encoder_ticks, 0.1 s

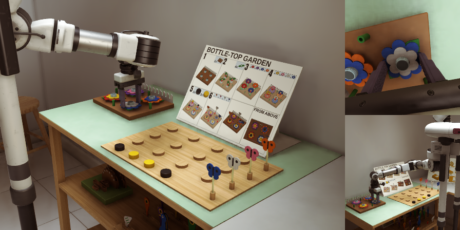R joints 38 77 -99 92 -104 82 -22, 764 89 45, 1 -1 -100, -98 20 -1, 62. Torso joints 682. Base. Camera -360 -993 601, 73 57 -37, 61 -79 0
2477,2926,921,3100,863,2979,1803,62,682,0,0,2048

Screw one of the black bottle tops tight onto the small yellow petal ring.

2487,2940,930,3119,875,2991,1807,62,682,0,0,2048
